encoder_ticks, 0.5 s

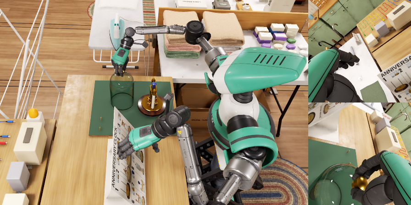R joints 116 71 -120 73 134 -67 -70, 515 -421 241, 1 0 -100, 49 87 0, 12, tips 15 34 124, 24 61 125, 6 60 125, -10 41 57, -22 41 52. L joints 89 54 -36 113 74 -114 45, 437 239 492, 0 0 -100, -100 0 0, 96, tips 15 12 123, 21 -106 124, 4 -106 125, -13 -107 122, -28 -104 102. Torso joints 294. Base. Camera 473 801 1336, -8 -67 -73, -100 4 7
3372,2860,687,2883,3571,1285,1252,12,15,34,124,24,61,125,6,60,125,-10,41,57,-22,41,52,3061,2658,1638,3339,2886,747,2558,96,15,12,123,21,-106,124,4,-106,125,-13,-107,122,-28,-104,102,294,0,0,2048

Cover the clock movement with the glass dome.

3389,2862,696,2887,3560,1265,1271,0,17,56,115,21,47,120,5,50,120,-11,42,56,-21,41,52,3060,2661,1640,3341,2887,747,2558,96,15,12,123,21,-106,124,4,-106,125,-13,-107,122,-28,-104,102,294,0,0,2048
